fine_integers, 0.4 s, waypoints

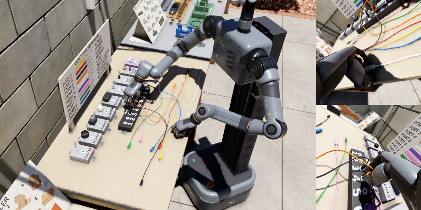R 597 -156 71, 10 9 -99, 93 35 12, 3, tips 17 35 123, 24 55 124, 6 54 124, -14 43 56. L 411 103 -1, 2 -1 -100, -93 36 -2, 10, tips 17 -28 107, 26 -65 109, 6 -44 75, -13 -40 66. Base. Camera 1090 1214 1361, -32 -67 -66, -91 41 3
59654,-15585,7111,17607,25528,1983,285,1679,3500,12274,2418,5478,12445,560,5391,12374,-1353,4251,5618,41073,10306,-133,-17701,25867,-301,989,1712,-2797,10704,2560,-6490,10880,560,-4382,7459,-1310,-4015,6634,0,0,0

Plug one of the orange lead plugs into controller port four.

59607,-15742,5898,17637,25560,1936,0,1979,5400,11574,2318,4378,12045,560,4491,11974,-1340,4236,5636,41104,10295,-264,-17712,25868,-285,1047,1721,-2765,10756,2610,-6495,10884,560,-4400,7426,-1326,-3992,6625,-1,0,-2
